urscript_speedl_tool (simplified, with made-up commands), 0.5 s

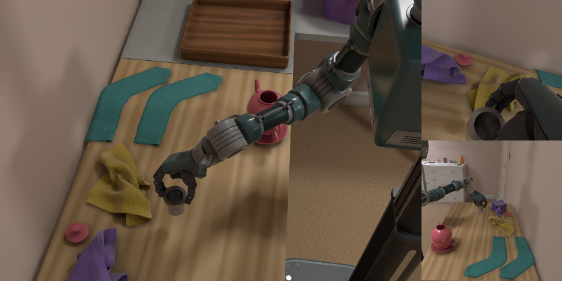R -85 1007 664, -11 96 -26, -92 0 39, 52, tips 15 11 124, 24 77 125, 6 78 125, -10 42 56, -22 41 51. Base. Camera 1135, 0 77 64, 100 0 0

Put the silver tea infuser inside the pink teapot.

speedl(in_tool([-0.162, 0.077, -0.128, 0.04, 0.00, -0.13]), a=5)
rq_move(156)
set_thumb([0.000, 0.000, 0.000])
set_index([0.000, 0.000, 0.000])
set_middle([0.000, 0.000, 0.000])
set_ring([0.000, 0.000, 0.000])
set_little([0.000, 0.000, 0.000])
set_base([0.000, 0.000, 0.000])
